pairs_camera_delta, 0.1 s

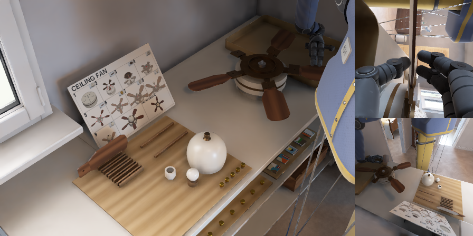R 622 -238 1859, -23 72 -65, -6 -68 -74, 11, tips 0 -18 176, 15 16 178, -15 15 178. Base. Camera 1996, -3 -75 -66

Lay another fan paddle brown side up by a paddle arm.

position x=+1 y=-3 z=+2 grip=+5 thumb thumb_x=+0 thumb_y=-2 thumb_z=+0 index index_x=+0 index_y=+1 index_z=+0 middle middle_x=+0 middle_y=+1 middle_z=+0 | base forward=+0 left=+0 turn_left=+0.0
